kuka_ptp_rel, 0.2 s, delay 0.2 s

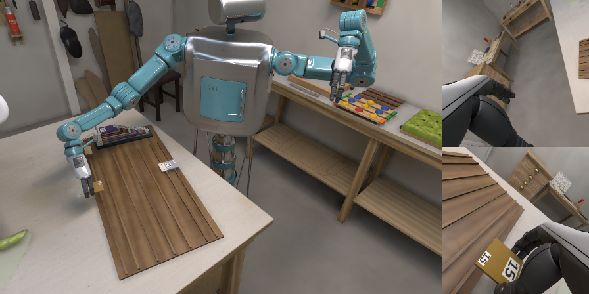R joints 53 30 -10 38 60 -70 -66, 593 -400 97, 0 0 -100, 75 67 0, 52, tips 15 12 124, 21 79 125, 4 80 125. L joints 21 88 38 122 98 -106 32, 315 411 510, 0 0 -100, -100 0 0, 96, tips 15 12 123, 21 -106 124, 4 -106 125. Torso joints 382. Base. Camera 1311 241 937, -79 -15 -59, -23 97 5

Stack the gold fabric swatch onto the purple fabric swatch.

R: PTP_REL {A1 -2.94, A2 1.41, A3 0.78, A4 4.93, A5 0.56, A6 -1.29, A7 1.87}
R: GRIP(37.3)
L: PTP_REL {A1 0.07, A2 0.01, A3 0.07, A4 0.10, A5 0.09, A6 -0.08, A7 0.11}
SET_base({forward -0.2, left -0.3, turn_left 0.00})
